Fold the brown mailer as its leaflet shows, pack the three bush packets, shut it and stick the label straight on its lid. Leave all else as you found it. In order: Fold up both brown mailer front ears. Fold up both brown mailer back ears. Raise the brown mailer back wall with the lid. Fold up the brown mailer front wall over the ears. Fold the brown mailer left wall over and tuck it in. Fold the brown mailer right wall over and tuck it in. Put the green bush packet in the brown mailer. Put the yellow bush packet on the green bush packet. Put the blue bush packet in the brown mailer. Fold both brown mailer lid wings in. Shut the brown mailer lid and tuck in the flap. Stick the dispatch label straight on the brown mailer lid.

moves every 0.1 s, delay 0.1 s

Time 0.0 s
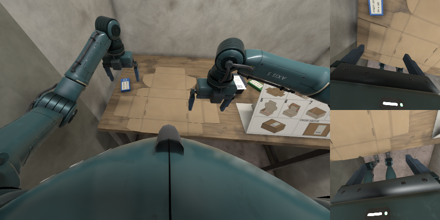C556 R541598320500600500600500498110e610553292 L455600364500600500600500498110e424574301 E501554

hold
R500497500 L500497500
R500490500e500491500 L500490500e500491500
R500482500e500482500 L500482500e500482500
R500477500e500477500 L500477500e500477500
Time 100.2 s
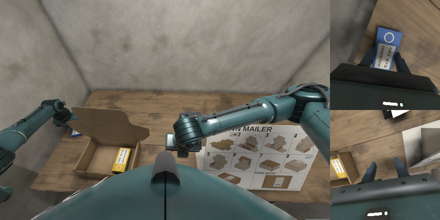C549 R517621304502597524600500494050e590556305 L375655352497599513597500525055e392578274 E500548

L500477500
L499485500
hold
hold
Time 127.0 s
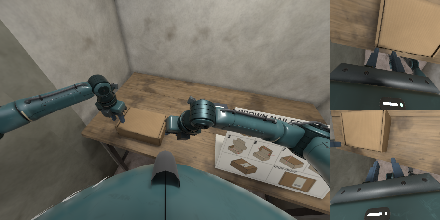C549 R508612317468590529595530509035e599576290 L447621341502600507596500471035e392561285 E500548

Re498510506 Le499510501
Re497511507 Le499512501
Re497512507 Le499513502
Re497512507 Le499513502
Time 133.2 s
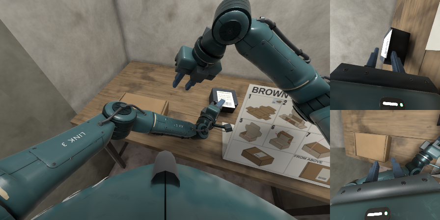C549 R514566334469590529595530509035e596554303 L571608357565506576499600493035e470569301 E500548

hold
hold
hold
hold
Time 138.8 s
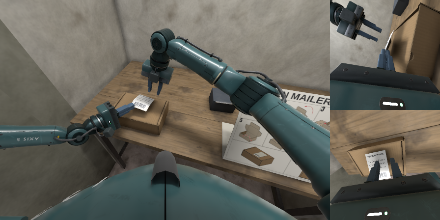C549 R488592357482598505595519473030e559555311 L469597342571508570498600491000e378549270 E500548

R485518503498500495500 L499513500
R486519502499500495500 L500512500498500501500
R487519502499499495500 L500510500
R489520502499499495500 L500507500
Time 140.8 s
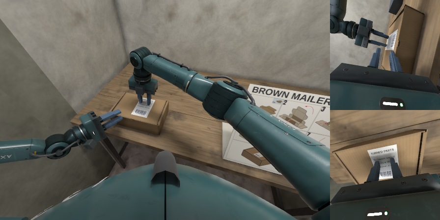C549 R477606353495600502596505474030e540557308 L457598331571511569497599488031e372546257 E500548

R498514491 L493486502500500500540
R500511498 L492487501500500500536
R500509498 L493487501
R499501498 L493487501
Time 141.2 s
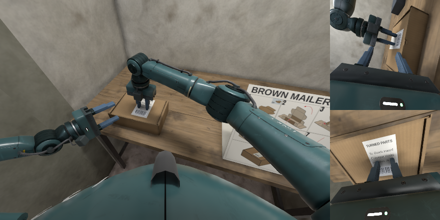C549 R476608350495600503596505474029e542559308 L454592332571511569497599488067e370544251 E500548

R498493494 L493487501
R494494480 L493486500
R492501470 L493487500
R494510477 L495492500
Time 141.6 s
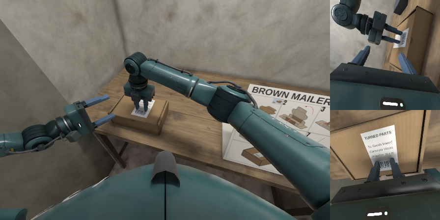C549 R474607343495600502596505474030e543560308 L451586331572511569497599488080e369542245 E500548

R498514492
R500510499
R500508499 L500501501
R500498499
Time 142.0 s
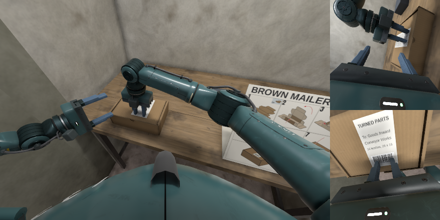C549 R473609340495600503596505474029e544563308 L450585332572511569497599488080e369542243 E500548

R501485500499500500540
R505468501499500501540e505484506
R510458502500500501540e509479508
R512456503500500500537e509478507
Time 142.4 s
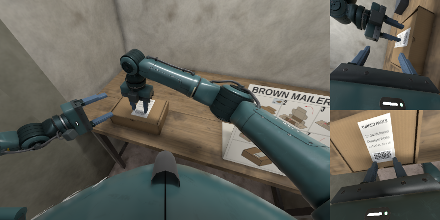C549 R475600340495600501596505474047e545560308 L450585331572511569497599488080e369542243 E500548

R512460503
R507474502
hold
hold
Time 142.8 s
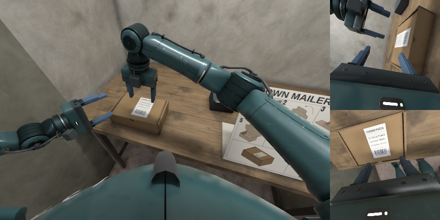C549 R479586341495600501596505474080e548552311 L450585331572511569497599488080e369542243 E500548

hold
hold
hold
hold
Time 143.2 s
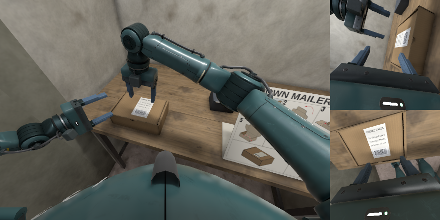C549 R479586341495600501596505474080e548552311 L450585331572511569497599488080e369542243 E500548

hold
hold
hold
hold
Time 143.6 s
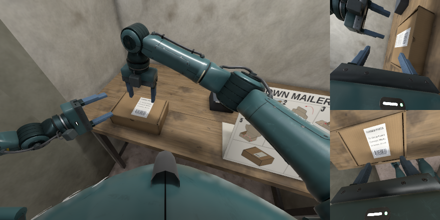C549 R479586341495600501596505474080e548552311 L450585331572511569497599488080e369542243 E500548

done
